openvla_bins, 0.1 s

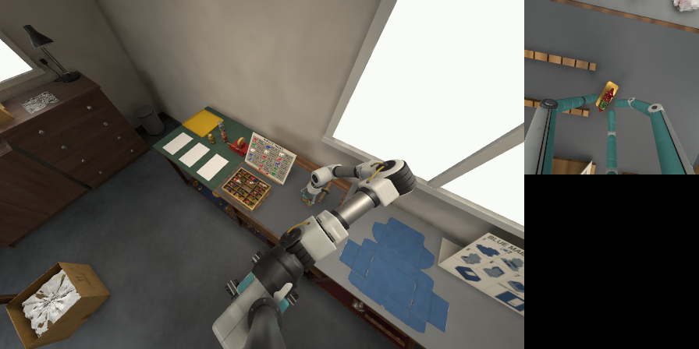R 303 161 1150, 0 52 85, -82 48 -30, 29, tips 0 -38 200, 11 7 200, -11 6 200. Base. Head -44 58. Camera 1141, 0 -53 -85

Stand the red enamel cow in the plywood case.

129 129 131 128 128 128 43 128 128 128 128 128 128 128 128 128 128 128 128 128 128
